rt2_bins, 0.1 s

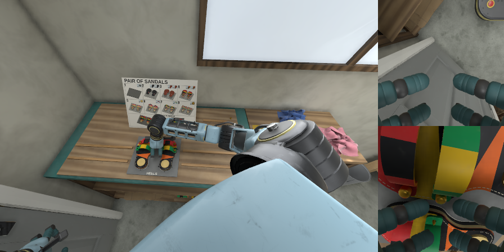R 484 -128 898, 11 18 -98, -86 52 0, 21, tips 19 -19 109, 19 19 109, -19 16 109, -19 -15 108. L 343 315 961, 17 0 -98, -98 0 -17, 22, tips 19 19 109, 19 -19 109, -19 -19 109, -19 19 109. Base. Head -40 53. Camera 110 -47 1564, 46 -39 -80, -64 -77 0

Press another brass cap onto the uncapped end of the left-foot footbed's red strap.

0 126 121 136 128 128 119 206 128 129 128 128 127 128 128 128 128 128 128 128 128 128 128 128 128 128 206 128 128 128 128 128 128 128 128 128 128 128 128 128 128 128 128 128
